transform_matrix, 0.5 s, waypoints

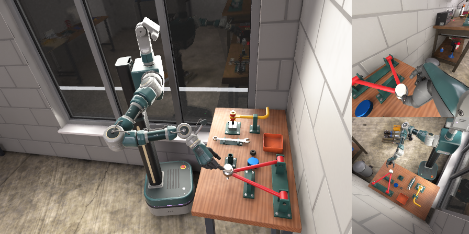R 370 -538 150, 65 7 -76, 10 -99 0, 33, tips 15 14 125, 15 81 126, 6 43 75, -9 40 66, -21 39 59. Base. Camera 287 -1335 1010, -8 81 -58, 99 0 -14
matrix: 0.753 0.105 0.649 0.370 0.080 -0.994 0.068 -0.538 0.653 0.001 -0.758 0.150; gripper: 0.033; thumb: 0.015 0.014 0.125; index: 0.015 0.081 0.126; middle: 0.006 0.043 0.075; ring: -0.009 0.040 0.066; little: -0.021 0.039 0.059
base: 0.000 0.000 0.000

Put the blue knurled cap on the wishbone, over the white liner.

matrix: 0.753 0.105 0.650 0.370 0.080 -0.994 0.068 -0.538 0.653 0.001 -0.757 0.149; gripper: 0.096; thumb: 0.015 -0.012 0.123; index: 0.023 0.106 0.124; middle: 0.006 0.105 0.126; ring: -0.009 0.040 0.065; little: -0.021 0.039 0.060
